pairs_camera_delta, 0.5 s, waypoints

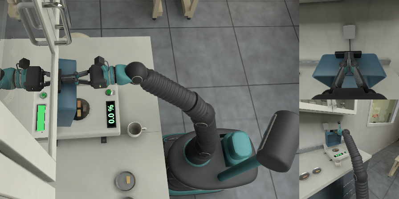R -277 -67 983, -99 9 -9, -12 -92 38, 0. Camera 2127, 11 -40 -91

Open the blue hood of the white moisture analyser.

position x=-25 y=-2 z=-11 rotation rx=-0.5 ry=-3.1 rz=+1.3
